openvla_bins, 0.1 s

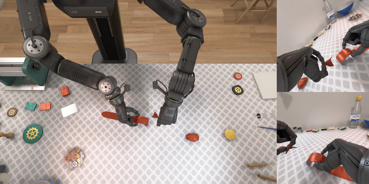R -7 124 650, 73 38 57, -20 92 -35, 18, tips 13 17 104, 13 60 105, 5 36 57, -8 34 51, -18 33 47. L 91 113 616, -11 33 94, 19 -92 35, 0, tips 15 -31 91, 18 -43 92, 6 -37 53, -8 -36 47, -18 -35 43. Camera 698, -1 -36 -93

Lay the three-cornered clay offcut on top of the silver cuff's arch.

128 128 128 128 128 128 11 128 128 128 128 128 128 128 128 128 128 128 128 128 128 128 118 131 133 128 127 127 0 128 128 128 128 128 128 128 128 128 128 128 128 128 128 128
